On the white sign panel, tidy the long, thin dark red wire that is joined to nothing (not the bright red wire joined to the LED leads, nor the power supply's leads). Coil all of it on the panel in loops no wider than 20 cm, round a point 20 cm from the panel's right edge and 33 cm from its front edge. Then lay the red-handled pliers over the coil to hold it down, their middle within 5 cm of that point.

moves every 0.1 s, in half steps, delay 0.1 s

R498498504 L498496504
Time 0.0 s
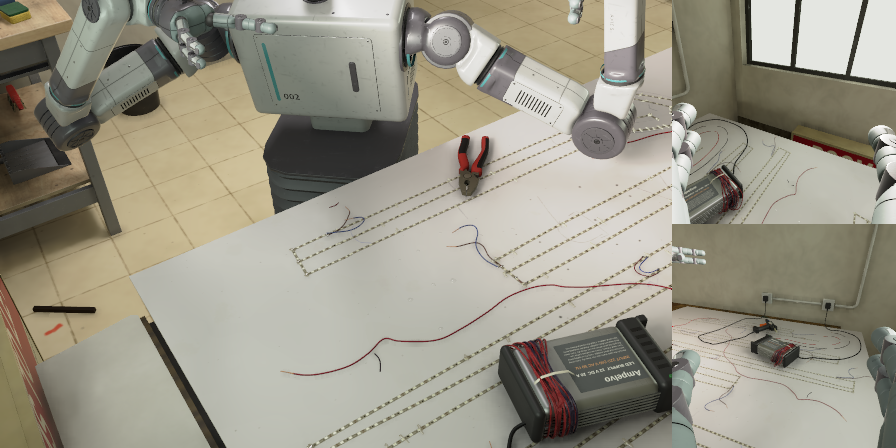C539 R454618511575507434435491425126t500425646i512574647m488574647e350681572 L561603497445507417416499555126t500575645i512426647m488426647e617689548

hold
hold
hold
L499498502
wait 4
R497498503 L497498503t500499500i500501500m500501500
R490504509504504502500 L488506493503498497500t500494500i500506500m500506500
R478514514507510503500 L474516480509494495500t500488500i500512500m500512500
R463528525513516506500 L455530463517490492500t500488500i500512500m500512500
R451540533518520508500 L441540450522488490500t500490500i500511500m500511500
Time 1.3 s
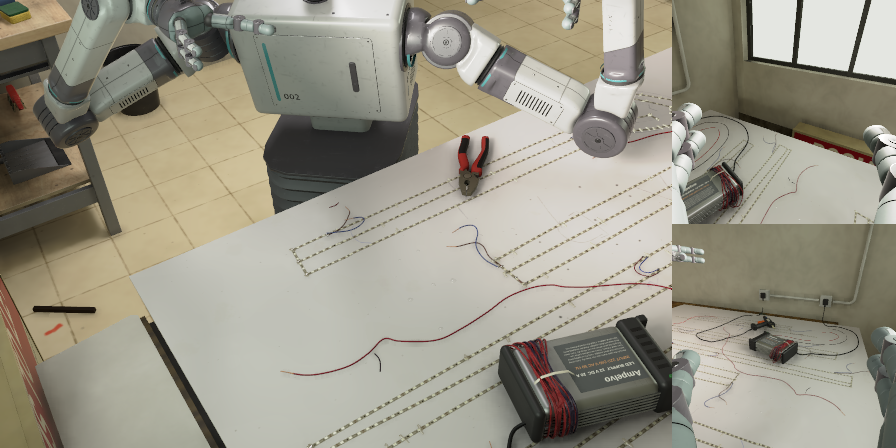C539 R451620512572511431432493427126t500425646i512574647m488574647e347680578 L558606494448512416415498553115t500567646i512435647m488435647e619686549

R442546538522524510500 L431550439525486489500t500493500i500511500m500511500
R443546536524524510500 L429552438525486489500t500495500i500511500m500511500
R443546536524524510500 L432552437525486487500t500495500i500511500m500511500
R449544532522522510500 L438546442523486488500t500494500i500511498m500511498
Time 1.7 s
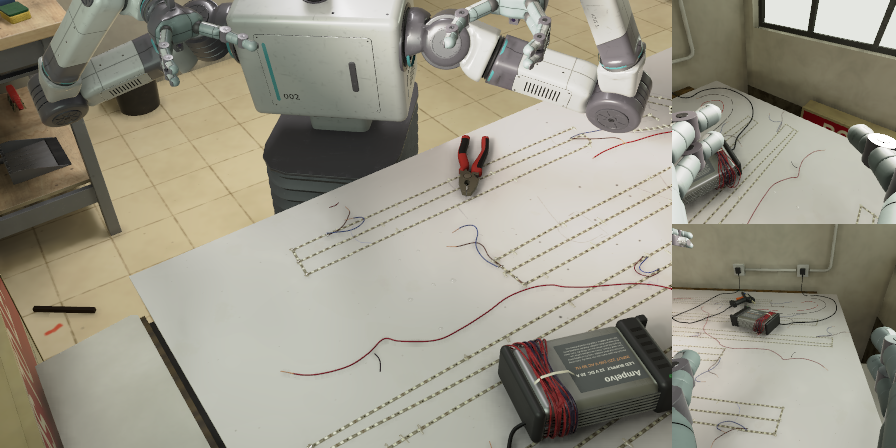C539 R440630519559526423421498439126t500425646i512574647m488574647e340674595 L545617481457531415410497544092t500558646i512448647m488448647e626668553

R460534526516518509500 L454536456518488493500t500493499i500511493m500511493
R472522518510512507500 L467524470513492495500t500492499i500512488m500512488
R486510511 L484510486t500491498i500512486m500512486
R496502505 Lt500491495i500511490m500511490
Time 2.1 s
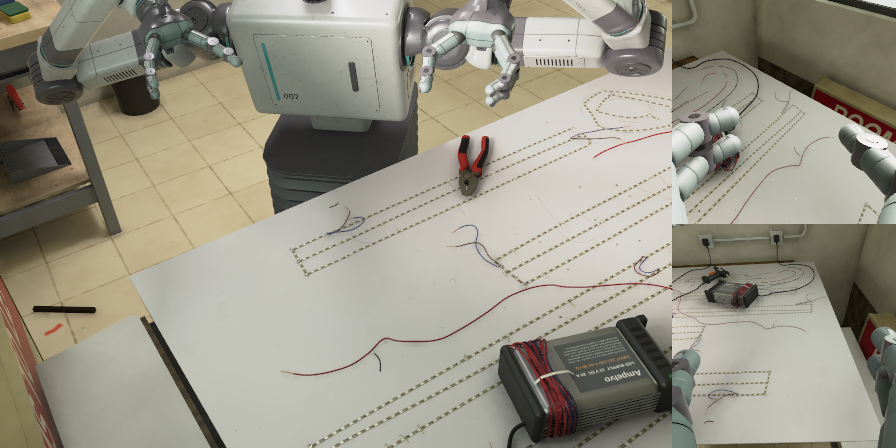C539 R432637523548537420415500448126t500425646i512574647m488574647e338671605 L536625472466543416407497536069t500549645i512463638m488463638e628648557

R501498503502500501500 Lt500491492i500511495m500511495
Lt500490488i500510498m500510498
R499496502500500500500 Lt500488488i500511499m500511499
Lt500490492i500505500m500505500
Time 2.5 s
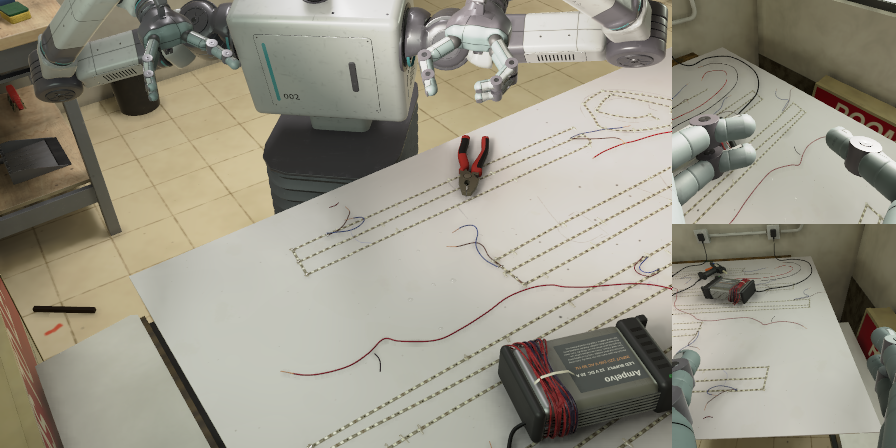C539 R432637523548538421414500448126t500425646i512574647m488574647e338671604 L536625472466543417407497537043t500536635i512476631m488476631e628648557

Lt500492496i500505500m500505500
Lt500494499i500504500m500504500
Lt500495500
R500496504 L500496504t500493501
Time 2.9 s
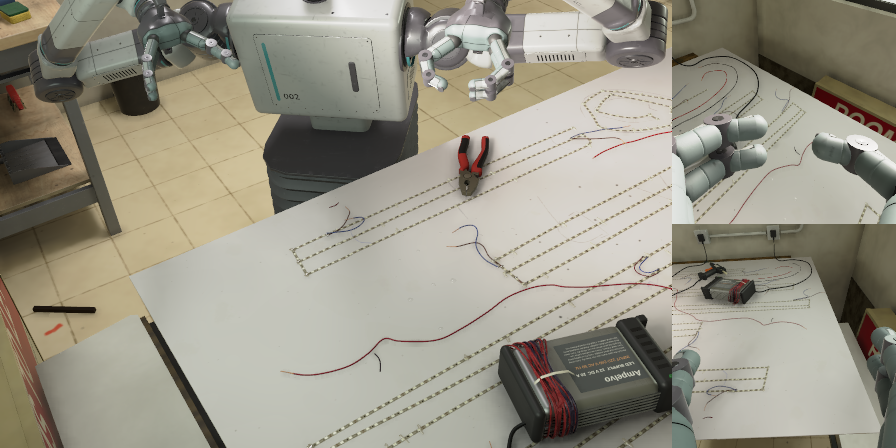C539 R432637523548537421415500448126t500425646i512574647m488574647e338671604 L536625472466543417407497537027t500526629i512482631m488482631e628648557

L500494504t500494500
R500496504 Lt500495500
Lt500498500
Lt500498499i500503499m500503499
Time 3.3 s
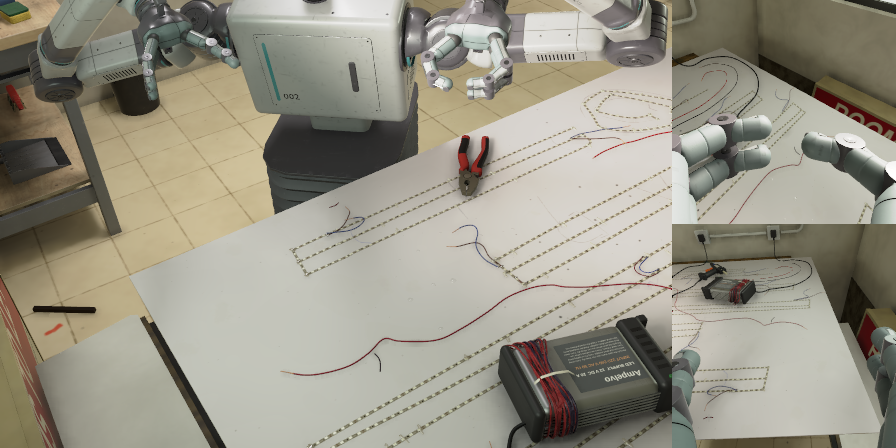C539 R432637524548537421415500448126t500425646i512574647m488574647e337671604 L536625472466543417407497537017t500519629i512485630m488485630e628648557

Lt500499500i500501500m500501500
Lt500498499i500501500m500501500
L501498503501500503500t500498500i500499500m500499500
L503500499504498506500
L506504496507496510500
L508508492508494512500
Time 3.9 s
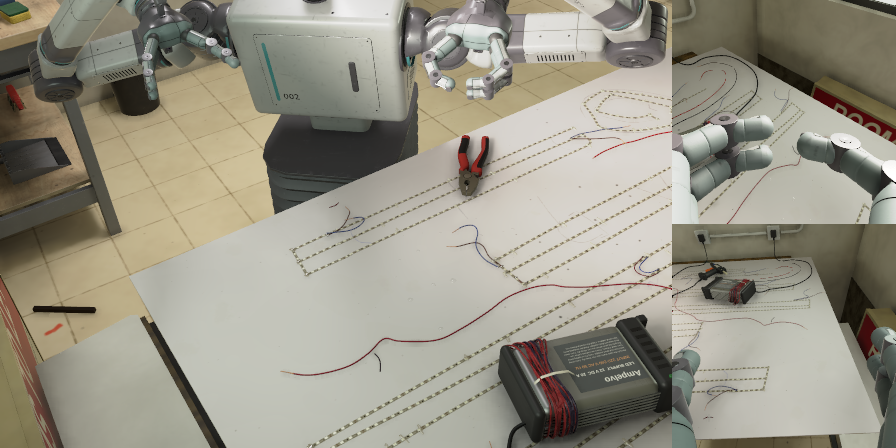C539 R432637524548537421415500448126t500425646i512574647m488574647e337671604 L536625472465544417407494536016t500517629i512484630m488484630e628649557

L509512489510494517500
L510514487513492521500
L510516483517492525500
Re502502496 L508520482518490528500e498518490
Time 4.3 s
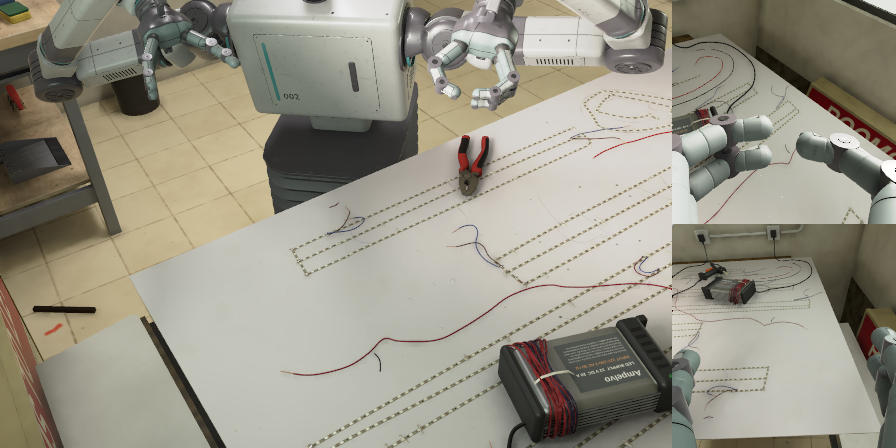C539 R432637524548537421415500448126t500425646i512574647m488574647e337671604 L538628469464546419407479530016t500517629i512484630m488484630e628652556

L505524478521490531500e496526485
L502526477522490534500e493526482
L498532475526488535500e493524482
L492536474530488537500e491528476
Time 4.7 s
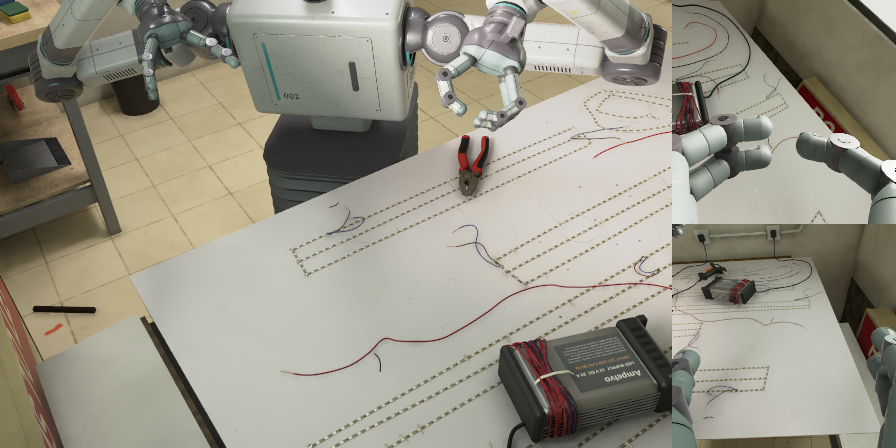C539 R432637524548537421415500448126t500425646i512574647m488574647e338671604 L539633465459549423412458520016t500517629i512484630m488484630e627657553

L484538476531488538500e488528473
L478540475533490539500e483528469
L469544476536490538500e479528462
L459546475538488537500e477526457
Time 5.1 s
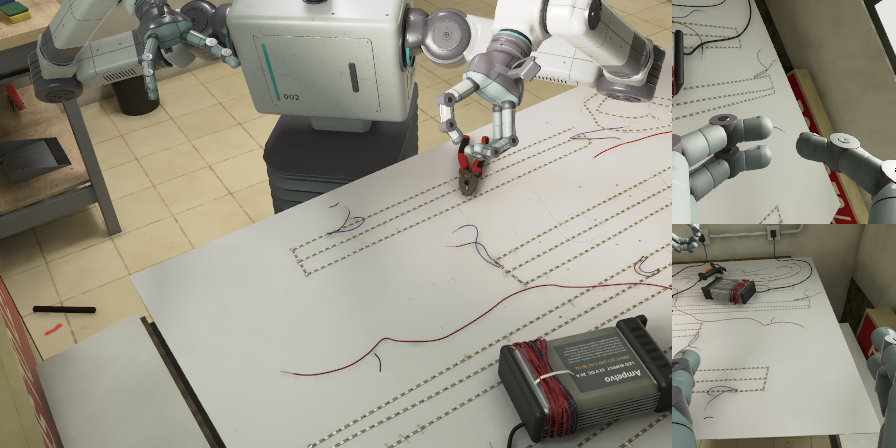C539 R432637524548537421415500448126t500425646i512574647m488574647e338671604 L536641459451553431425433501016t500517629i512484630m488484630e624663548

L447548477539488535500e472526450
L440546478540490533500e468522449
L432546481542490529500e465516445
L426546485543490526500e461508444
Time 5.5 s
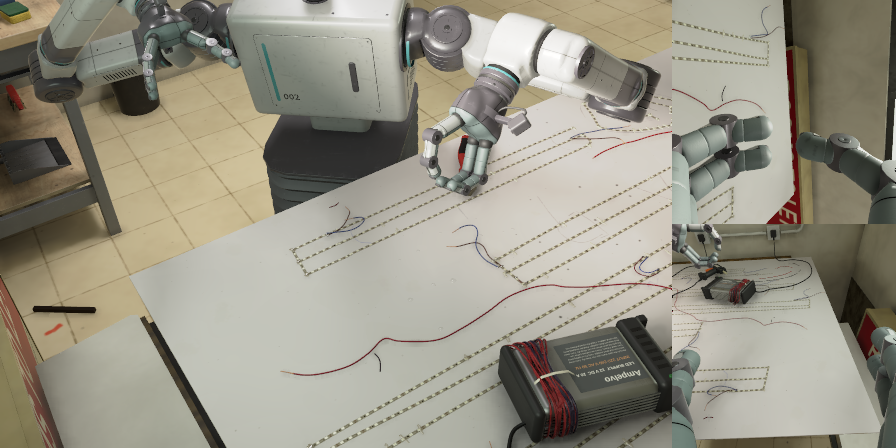C539 R432637523548538421415500448126t500425646i512574647m488574647e337671604 L524653453441559444448420471016t500517629i512484630m488484630e618668537

L421546491543488521500e460504443
L416546493544488519500e457496444
L417548496542488514500e454488445
L416546498540486509500e453480444
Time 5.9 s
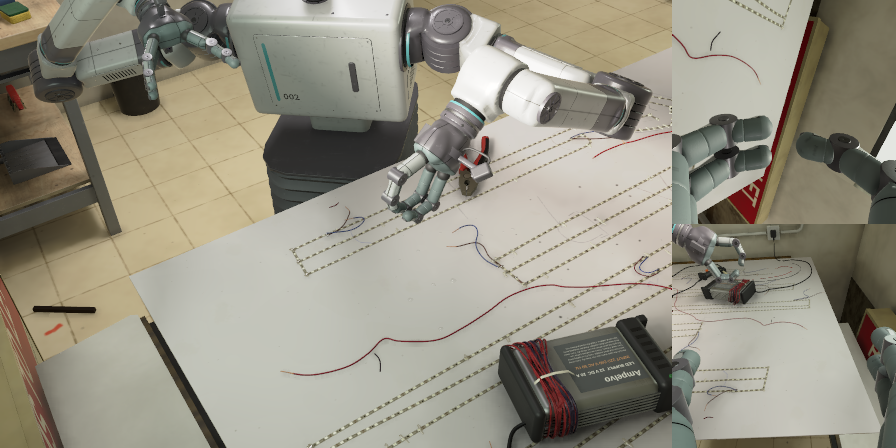C539 R432637524548538421414500448126t500425646i512574647m488574647e337671604 L507663451436565458463427443016t500517629i512484630m488484630e610667526

L420546502539484502500e452474446
L427548503538482499500e450468450
L436546502535480496500e452460455
L445544502532478492500e452456459
